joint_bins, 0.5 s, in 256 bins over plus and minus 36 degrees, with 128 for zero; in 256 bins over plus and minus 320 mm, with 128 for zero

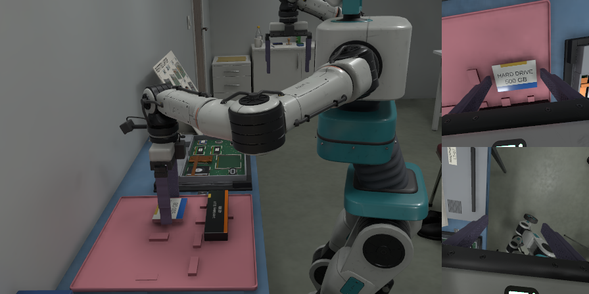R joints 140 86 -110 124 -69 112 -65, 299 -379 219, 0 0 -100, -96 -29 0, 128. L joints 75 67 -78 104 84 -89 53, 438 360 29, 0 0 -100, 29 -96 0, 118. Torso joints 354. Base. Camera 19 1152 503, 32 -88 -35, -94 -32 -4

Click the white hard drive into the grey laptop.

128 128 128 128 128 128 128 255 129 128 129 128 129 126 128 170 128 128 128 128
